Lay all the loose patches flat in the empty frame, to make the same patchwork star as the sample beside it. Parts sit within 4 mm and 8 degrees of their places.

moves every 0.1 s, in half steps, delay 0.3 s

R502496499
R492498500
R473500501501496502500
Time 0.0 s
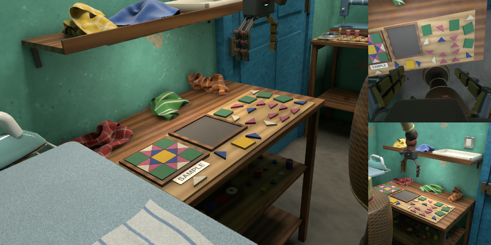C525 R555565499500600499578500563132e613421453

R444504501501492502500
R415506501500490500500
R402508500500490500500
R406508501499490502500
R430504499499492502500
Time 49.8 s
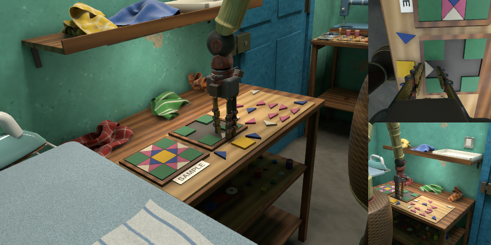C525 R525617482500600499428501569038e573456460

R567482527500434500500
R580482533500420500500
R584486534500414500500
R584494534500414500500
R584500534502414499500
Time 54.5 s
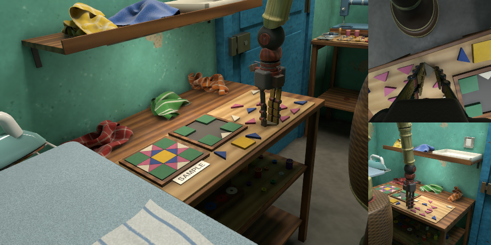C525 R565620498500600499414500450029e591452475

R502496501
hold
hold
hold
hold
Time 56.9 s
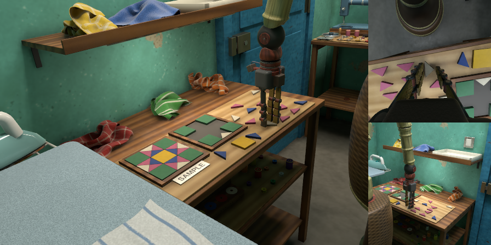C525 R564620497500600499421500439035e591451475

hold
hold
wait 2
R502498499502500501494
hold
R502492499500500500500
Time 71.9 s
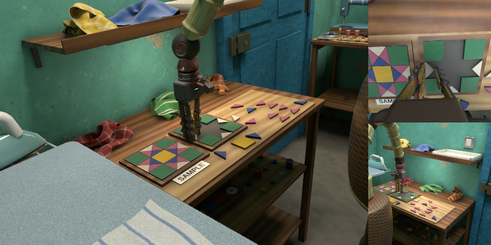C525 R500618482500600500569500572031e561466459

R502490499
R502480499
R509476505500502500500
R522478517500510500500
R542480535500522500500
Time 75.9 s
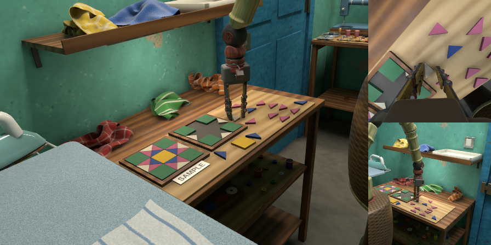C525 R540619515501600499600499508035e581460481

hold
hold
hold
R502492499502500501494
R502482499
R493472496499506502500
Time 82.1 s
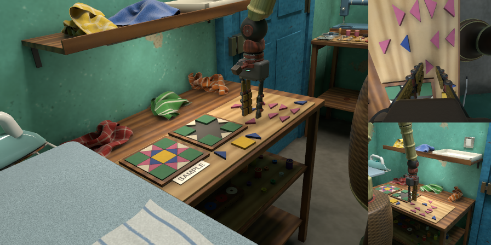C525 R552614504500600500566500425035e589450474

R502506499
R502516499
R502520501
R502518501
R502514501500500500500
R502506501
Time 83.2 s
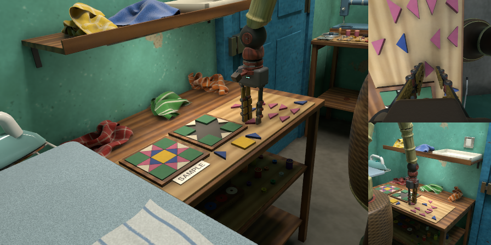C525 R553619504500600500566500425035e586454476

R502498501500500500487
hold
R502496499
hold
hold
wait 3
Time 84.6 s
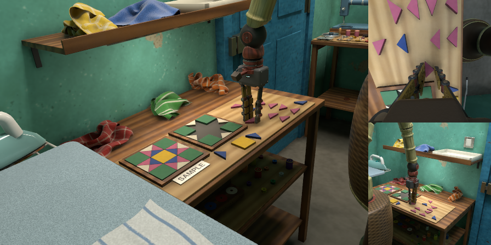C525 R552617504501600500566499425026e587452475

R388482506500492500500
R395496506499492502500
R418502504499494502500
R449502503499496502500
R477500502
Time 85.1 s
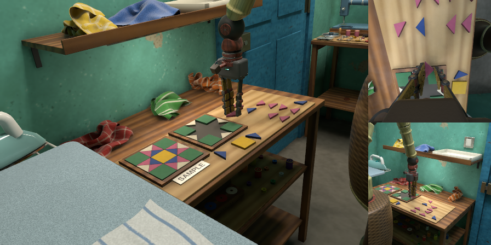C525 R530611505502600500570499428026e577456472

R494498500
hold
hold
Re490500507
hold
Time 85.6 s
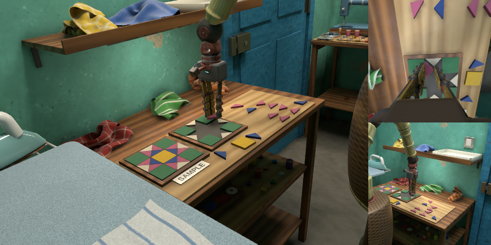C525 R519613506501600500572499430026e573459472

hold
hold
R502504499
R502512499
R502514499
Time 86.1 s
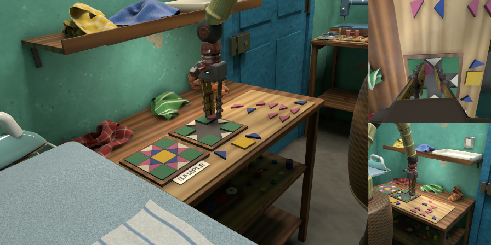C525 R519613506501600500572499430026e573459472

R502512501
R504510501
R504506501
R501500502
R501496502
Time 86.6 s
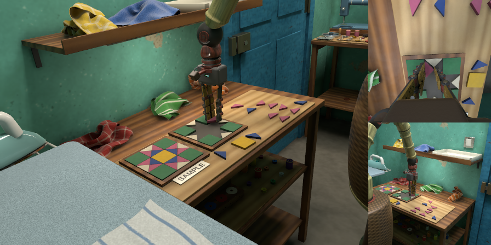C525 R519617506501600499572499430026e571462473

R503496503
hold
hold
hold
hold
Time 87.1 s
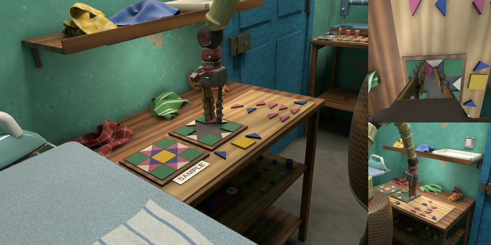C525 R520617507501600500572499430026e571462474

hold
hold
R502496501499500502510
R502496501499500502509
hold
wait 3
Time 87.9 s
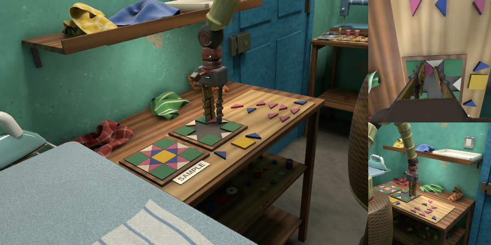C525 R520617507500600499572499430029e572462474

R502490499
R502480499
R512476503
R531482509500496500500
R561486519500492500500
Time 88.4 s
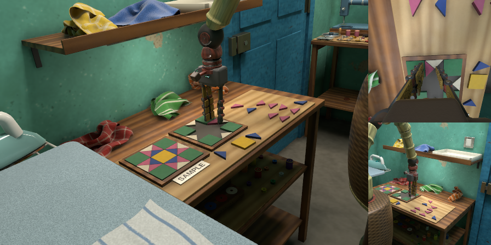C525 R519616507500600499572499430035e572461473

R591484530500488500500
R612484537500484500500
R618486539500484500500
R616488538501484498500
R614494538501484498500
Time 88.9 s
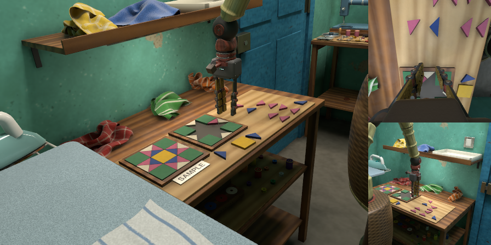C525 R538612513500600499578500437035e583454477

R614500538501484498500
R616504538501484498500
R610506537501486498500
R601510532501486498500
R580508526502488499500
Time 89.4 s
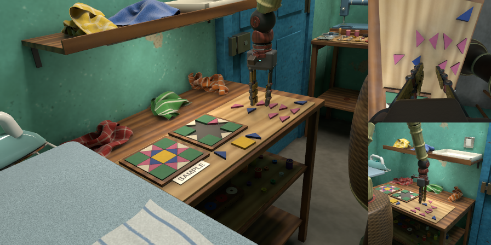C525 R569611523499600499586500449035e600449485

R553504517
R527502508501496498500
R510500503
hold
hold
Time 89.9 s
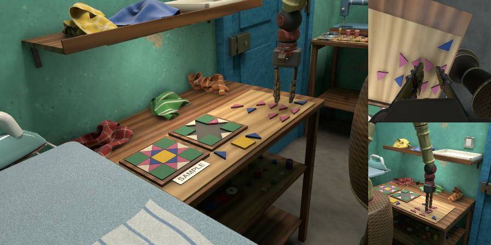C525 R587613529499600499590500457035e610449491

hold
hold
hold
hold
R501498498
hold
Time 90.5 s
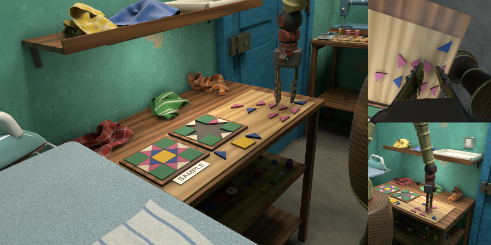C525 R587614529500600499590500457035e609449491

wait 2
R500508500
R500518500
R502520499
R502518499
R503514497
R501508498
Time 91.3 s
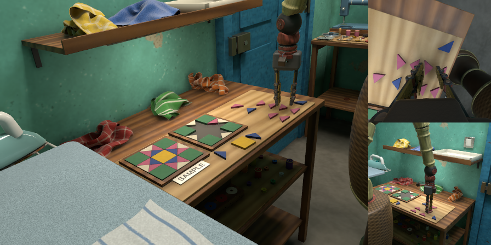C525 R587617529500600499590500457035e608452492

hold
hold
hold
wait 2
R502498499500500500487
hold
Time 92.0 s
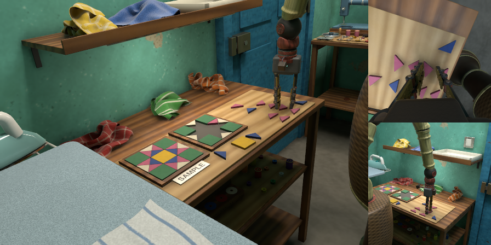C525 R587620529500600499590500457035e607454494

hold
hold
hold
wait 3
R502490501500500500494
R500480500
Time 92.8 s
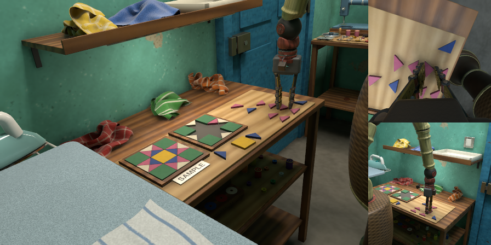C525 R587620529500600499590500457026e607454494

R491472495500496500500
R476470489500490500500
R450472480500478500500
R419476469500466500500
R400480464500458500500
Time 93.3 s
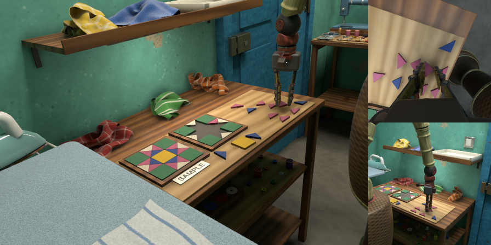C525 R585615528500600500592500460026e607450491

R394484462499456502500
R394488462499456502500
R396490463499456502500
R398492465498456501500
R398494465498456501500
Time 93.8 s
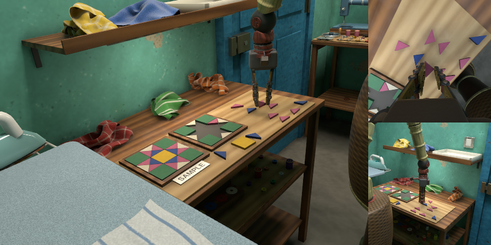C525 R558611519501600500600499497026e594450482

R396498463499456502500
R396500463499456502500
R398504463499456502500
R396504465499456504500
R401506466499458504500
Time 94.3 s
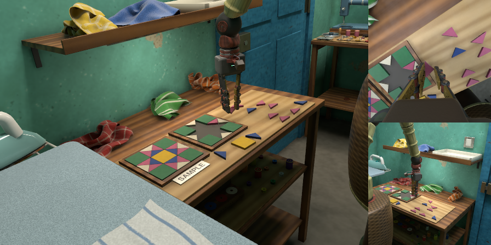C525 R529611510502600500593499538026e579455474

R411506469499462502500
R432504477499470502500
R456500486499480502500
R479498492499490502500
hold
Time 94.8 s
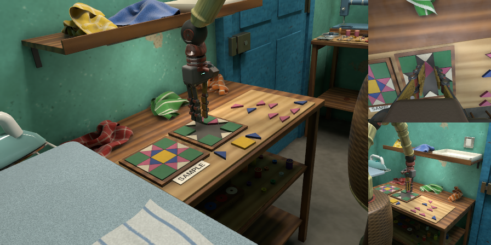C525 R504613502501600500573499569026e566465469

R502496499
hold
hold
hold
R502504501500498500500
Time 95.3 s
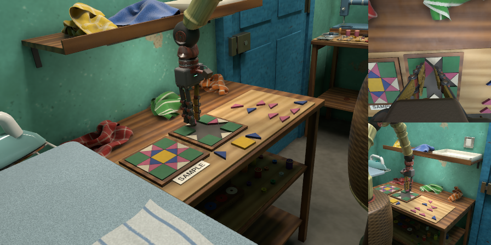C525 R501613500500600500570500572026e564466468

R502510501
R504512501
R502510501
R502508501
R502504501
R500500500
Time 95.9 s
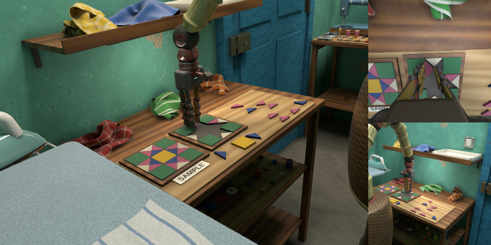C525 R501616501501600499569500572026e563468469

R498498499
hold
hold
hold
hold
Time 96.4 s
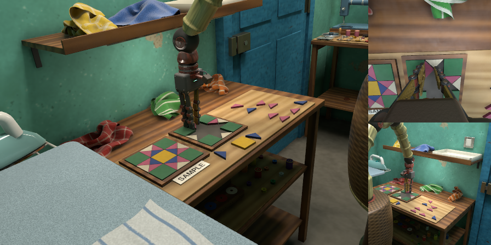C525 R500617501501600500569500572026e563469469

hold
hold
hold
R504496501
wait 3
R502496499499500502510
R502496499499500502509
R504496499500500500500
hold
R502496501
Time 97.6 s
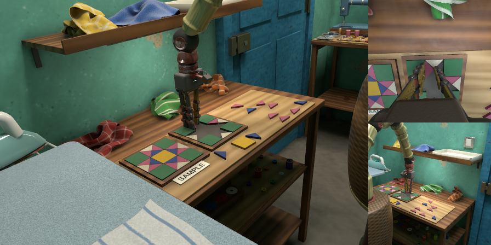C525 R500617501500600499569501572026e563469469

hold
hold
hold
R502490499
R502480499
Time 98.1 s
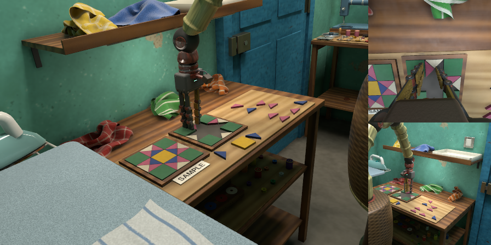C525 R500617501500600499569500572035e563469469

R510476507500494500500
R523480521500486500500
R546484544500474500500
R572484568500460500500
R589484585500450500500
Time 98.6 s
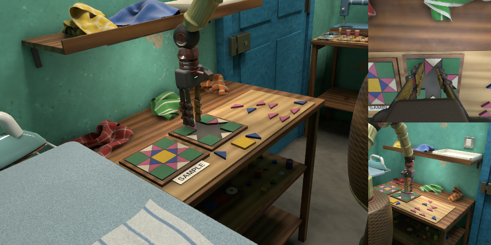C525 R502614503500600499565500576035e565466470

R594486588500446500500
R592492588502446501500
R590500585502446501500
R585504582501448498500
R579506574501452498500
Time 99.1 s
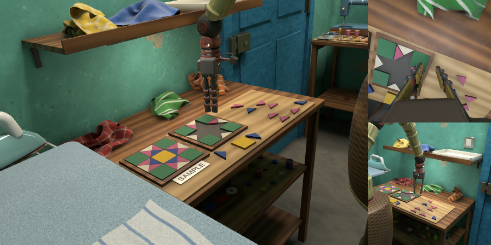C525 R525611524499600499526501597035e578461482

R564508559502462499500
R543506539502476499500
R522500519502486499500
R509498507
hold
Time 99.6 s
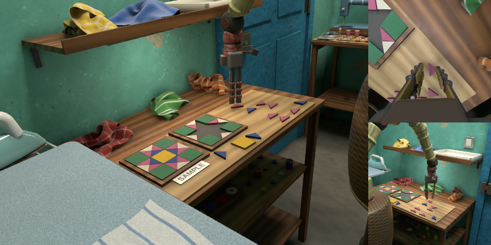C525 R543614542500600499487501599035e587462493

hold
hold
hold
R502504501
R500514500
R502520499
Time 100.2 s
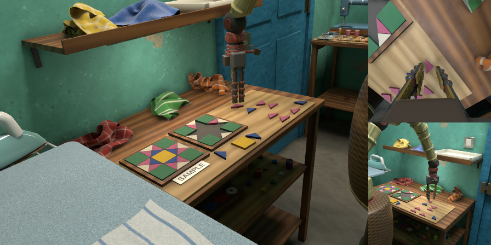C525 R544614543500600500485500599035e588462493

R502520499
R502514499
R502506499
hold
hold
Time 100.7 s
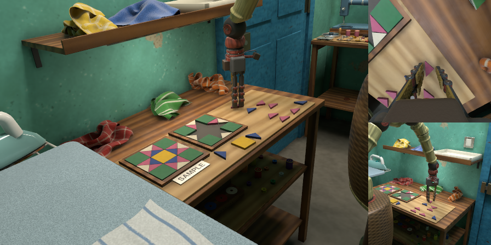C525 R544619543500600500485501599035e586466494

R502498501
hold
hold
hold
R502496499500500500487
hold
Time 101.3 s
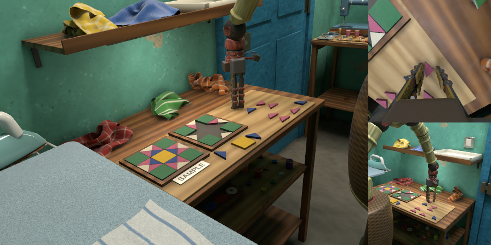C525 R544620543500600500485500599035e586467495

hold
Re494502513
hold
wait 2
R504496501499500502494
R504492501
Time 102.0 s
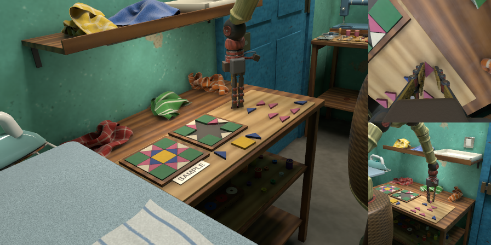C525 R544620543500600500485501599026e586466495

R502482501
R497472489500496500500
R490466470500488500500
R476466444500476500500
R460470412500462500500
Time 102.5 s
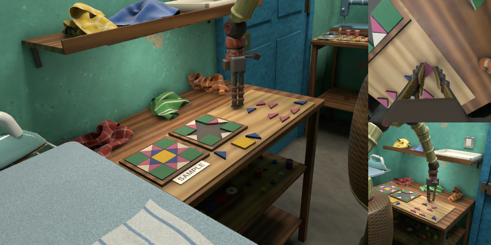C525 R543617542500600499484501599026e587464494

R451478391501452498500
R449488386498450499500
R453498393498452499500
R458506403498458501500
R468508422498466501500
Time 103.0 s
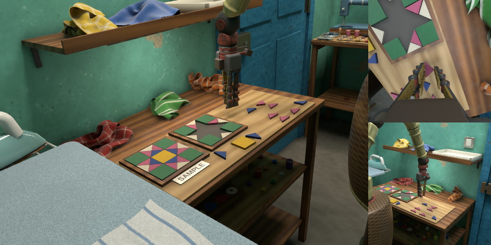C525 R532611519501600500450500587026e580456479

R479506448498478501500
R490502475498488501500
R498500491
hold
R504496499
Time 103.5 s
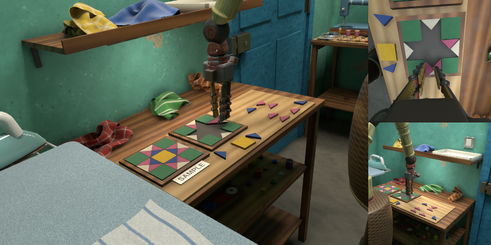C525 R524613501501600499428501570026e575457470

hold
hold
hold
R502504501
R500512500
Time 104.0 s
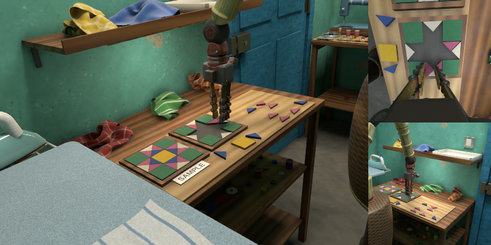C525 R524613501500600499428501570026e575457470

R502514499
R502512499
R502508501
R504504501
R506500502
R508498502
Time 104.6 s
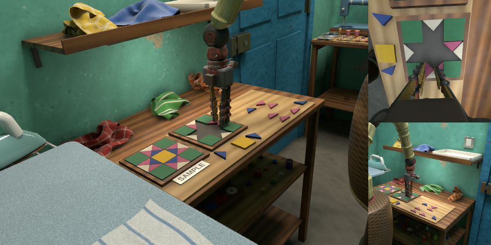C525 R524617501501600499428501570026e573459471

R508496502
hold
hold
hold
hold
